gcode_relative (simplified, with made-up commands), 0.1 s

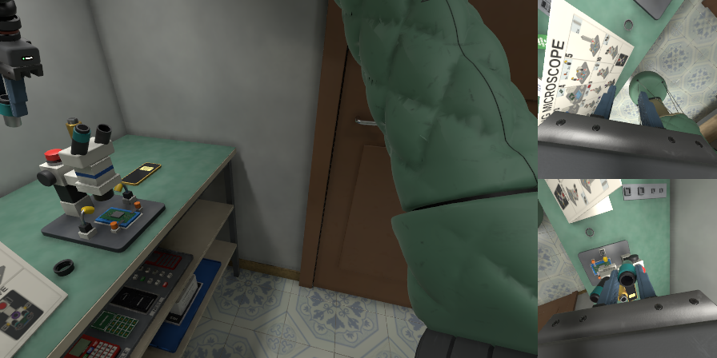R 786 70 1167, 27 23 -94, 69 63 35, 29. L 576 146 1132, 0 -1 -100, -48 -88 1, 40. Base. Camera 136 -49 1297, 70 -49 -52, -57 -82 1

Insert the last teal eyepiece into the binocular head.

T1 G91 G1 X0.0 Y-23.0 Z2.3 A0.9 B-0.9 C-0.6 S19.3
